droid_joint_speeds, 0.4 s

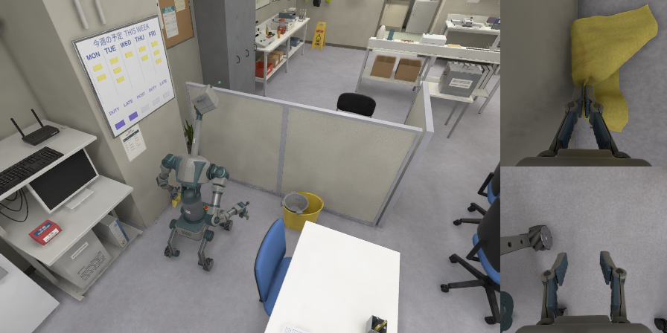R joints -26 3 28 126 -147 59 -18, 185 -384 308, 27 1 -96, -10 -99 -3, 52. L joints 32 33 -41 42 0 -27 38, 343 510 57, 21 36 -91, -7 -92 -39, 2. Torso joints 21. Base. Camera -1168 -947 2197, 71 26 -66, 34 -94 -1

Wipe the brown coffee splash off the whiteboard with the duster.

[0.00, 0.00, 0.00, 0.00, 0.00, 0.00, 0.00, 0.46, -0.05, -0.17, 0.06, -0.47, -0.18, 0.26, 0.11, 1.00, 0.000, 0.000, 0.000, 0.000]
